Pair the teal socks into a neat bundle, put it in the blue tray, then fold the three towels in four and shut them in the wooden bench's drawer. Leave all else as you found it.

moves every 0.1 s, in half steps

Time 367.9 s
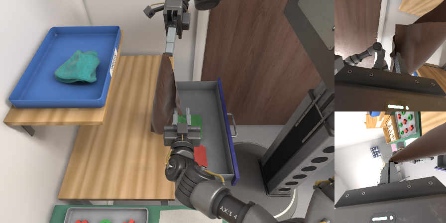C552 R495592376486541410506591540002e531600480 L505644369502503600400500502022e550607264

hold
L500500500500500502489
hold
hold
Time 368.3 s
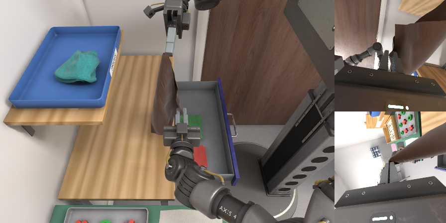C552 R495592376486541410506591540002e531600480 L505644369502503600400500502011e550607264

L500498500500500500495
L498498500500500498495
L498500500500500500495e492494499
hold
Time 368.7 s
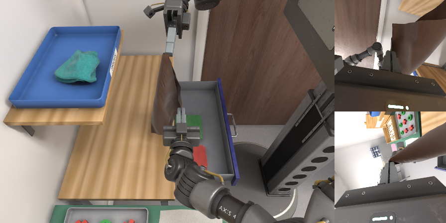C552 R495592376486541410506591540002e531600480 L505644369502503600400500502002e550606264

L500500500500500500500
hold
hold
hold
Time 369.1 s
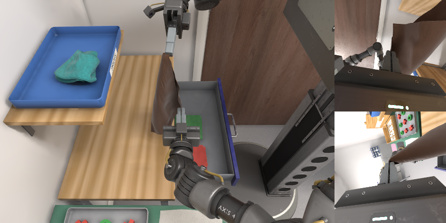C552 R495592376486541410506591540002e531600480 L505644369502503600400500502002e549606264

hold
hold
hold
hold
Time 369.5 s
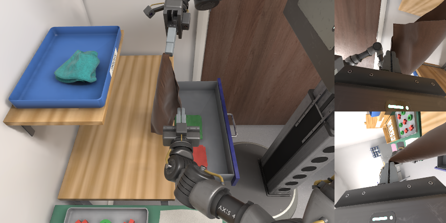C552 R495592376486541410506591540002e531600480 L505644369502503600400500502002e549606264

hold
hold
hold
R502500502500504498500 L502498498496500504500
R505500506500506498500 L503496494491498509500
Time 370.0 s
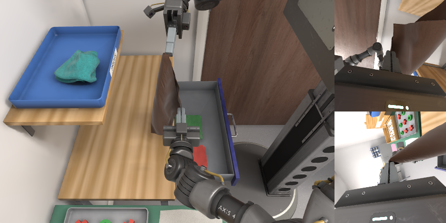C552 R495592376486541410506591540002e531600480 L505644369502504600400500502002e549606263

R509502509500510500500 L507496489487496513500
R511504511502512500500 L511494487488496515500
R513504513502512498500 L510492483486496518500
R514506515502512498500 L510492481484496518500
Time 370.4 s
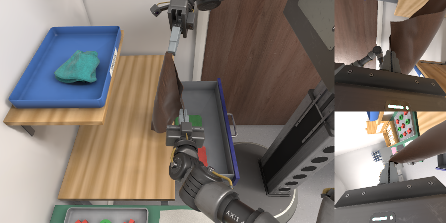C552 R497593378480542411510591540002e533601482 L506643367499513599401490500002e551602258

R512508515502512500500 L510494479484496518500
R512510517502512500500 L510494479484496518500
R514514517502512498500 L508492479484496518500
R514518515502514498500 L508492479484496520500
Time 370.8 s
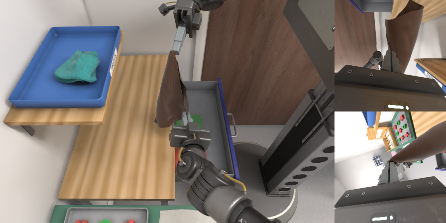C552 R500596382471543415515590541002e537603485 L508641362493525596403475499002e554597251

R514524517502514498500 L508494477484496520500
R514530517502514498500 L508496477484496520500
R516534518502514500500 L507496475484494520500
R516538518502514500500 L507496475482494520500
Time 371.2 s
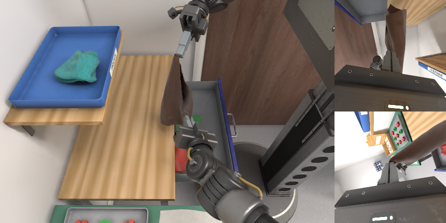C552 R503602385463545419520589540002e543608488 L510640357485535592408461500002e557592246

R516540516502514498500 L508496477482494520500
R514538515502514498500 L506494479482496520500
R516538514504516498500 L506496481480494522500
R516540514504518498500 L506496483479494524500
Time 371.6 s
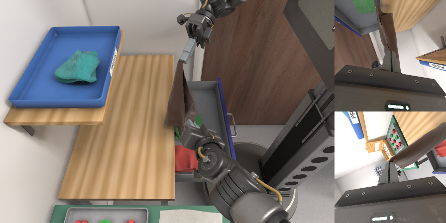C552 R506609388456546423525589539002e551614489 L511639352477543587414449502002e561588242

R516542514502520500500 L506494483477494527500
R516544514502520500500 L506492483477494527500
R515544512502520498500 L506494485477492527500
R513542509502518498500 L505496487477492527500
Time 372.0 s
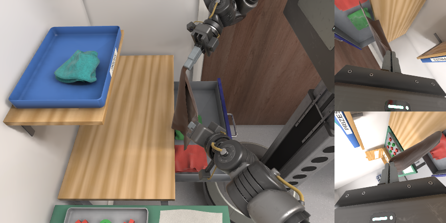C552 R510619391445548432532587536002e565623487 L512638348462552576426433509002e564587239

R511540507504518498500 L503498490477494527500
R511538505504518500500 L503498492479494526500
R509536505502518500500 L501500494481494524500
R508534503502516498500 L500500498482494520500
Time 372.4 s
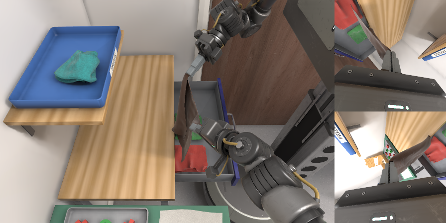C552 R512627392439550439537586534002e583633479 L513638347450555567438423517002e567590239

R506534501502516498500 L500498500482494520500
R504534502502514500500 L498500498482494522500
R504530502502514500500 L498500498484496520500
R504526502502514500500 L498500498486496518500e518532516
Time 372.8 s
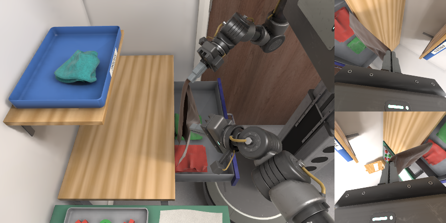C552 R513635393433552448542585531002e604640461 L513638346438555556450417526002e571597242

R502520502502512500500 L498500498486496516500
R502514504502510500500 L500502500487496513500
hold
R500502502
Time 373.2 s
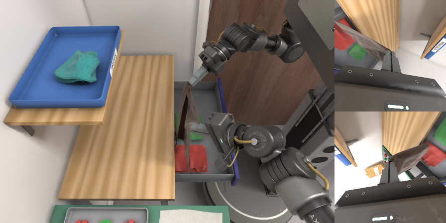C552 R514638393430553453544585529002e617639446 L513638346432553550457415531002e574603245

R498500500500502500500 L498498500500500502500
R498500500
hold
L502500500
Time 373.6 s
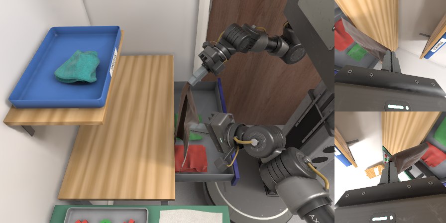C552 R513638393429553453545585529002e618639444 L512638346432553550458415531002e575603245

hold
hold
hold
hold
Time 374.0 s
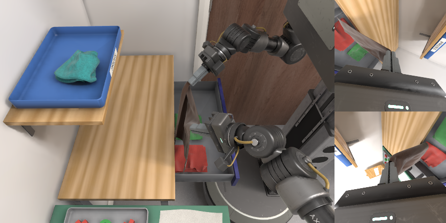C552 R513638393429553453545585529002e618639444 L513638346432553550458415531002e575603245

hold
hold
hold
hold
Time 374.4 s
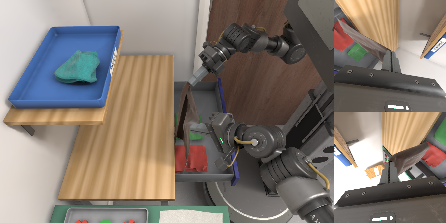C552 R513638393429553453545585529002e618639444 L513638346432553551458415531002e575603245

hold
hold
hold
hold
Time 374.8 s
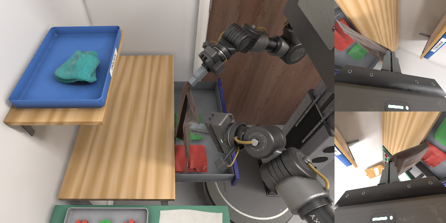C552 R513638393429553453545585529002e618639444 L513638346432553551458415531002e575603245

hold
Re490502523
Re478504559
Re469502580
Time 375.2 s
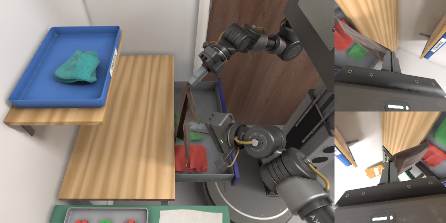C552 R513638393429553453545585529002e616640449 L513638346432553551458415531002e575603245

Re461498583
Re456494579
Re450490576
Re447486570
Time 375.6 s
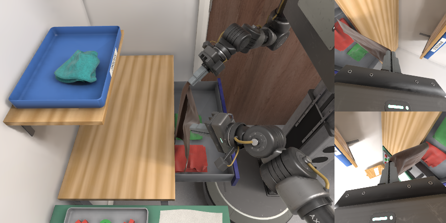C552 R513638393429553453545585529002e607638466 L513638346432553550458415531002e575603245

Re443484565
Re442482557
R502502502 L502502502498498498500
R506502503502504498500e505504491 L504502504498494498500
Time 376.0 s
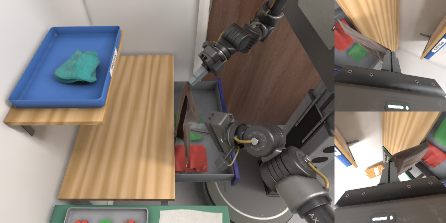C552 R513638394429553454545585528002e597635477 L513638346432554549456416532002e575603246

R511504505502508496500e538514462 L509504505498492498500
R515508508502508496500e557516447 L515508506498490498500
R517512512504510498500e568514440 L517510508498488498500
R520514516504512496500e571510434 L519514512498486496500
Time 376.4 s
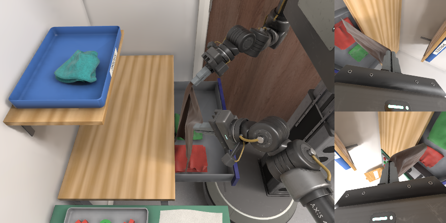C552 R517640396428556459549583527002e606638468 L516640348429556543453417529002e580612251

R518514518504512496500e569506432 L517512512498486496500
R516514518504512496500e565502432 L515514510498486496500
R514514517502512496500e559500429 L513514513498484496500
R510514519502514496500e554496428 L511516513498484496500
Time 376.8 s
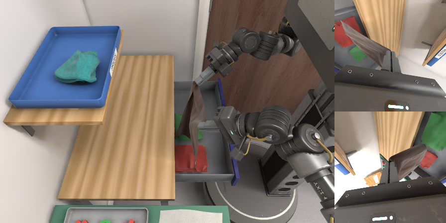C552 R520643399427559466554581524002e619639455 L519643351427559535447419525002e594627267

R509516523502516496500e549492430 L510516515498484496500
R511518523501516494500e545488435 L508518515497484494500
R511518523503516494500e537486438 L508520515497482494500
R509516523504516496500e530486442 L508518515498484496500
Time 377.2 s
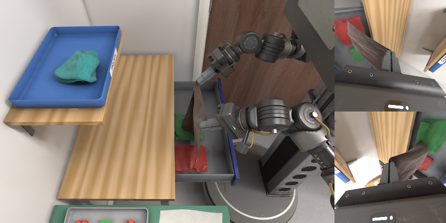C552 R522647404426563476560578518002e628637442 L521647354426562526441422519002e611637293

R506514517502514496500 L507514511496484496500
R503510512502512496500 L505510508498488496500
R501506508502508498500 L503506506498492496500
hold
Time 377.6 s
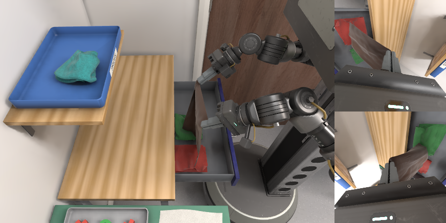C552 R523648406426564481563577515002e632635433 L522648356426564520438423517002e619639313

R500500500
R500500500500502500500
hold
hold
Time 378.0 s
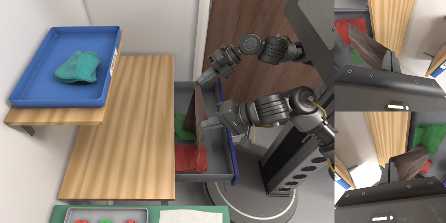C552 R523649406425564482563577514002e632634432 L522649356426564519438423517002e619639314

hold
hold
hold
hold
hold
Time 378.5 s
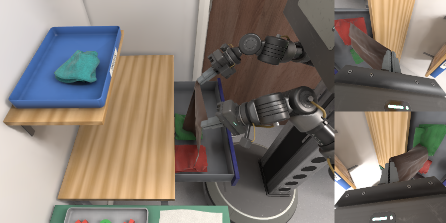C552 R523649406425564482563577514002e632634432 L522649356426564519438423517002e619639314

hold
hold
hold
hold
Re493504509
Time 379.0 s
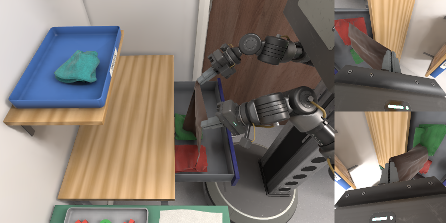C552 R523649406425564482563577514002e632634432 L522649356426564519438423517002e619639314

Re482508522
Re477512531
R498500504500502500500 L498500504502500500500
R499500512500508502500e499502508 L497498512502502502500
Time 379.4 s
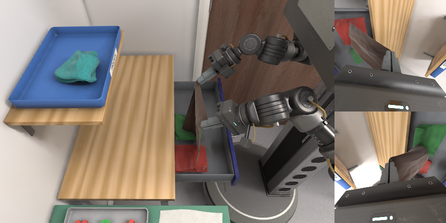C552 R523649406425564482563577514002e629636436 L522649356426564519438423516002e619639314

R496498523501514506500 L496498523503506506500
R496498535499518506500 L496500535503508508500
R493500543499520506500 L495500545503508508500
R491500549499522508500 L492498551503508508500
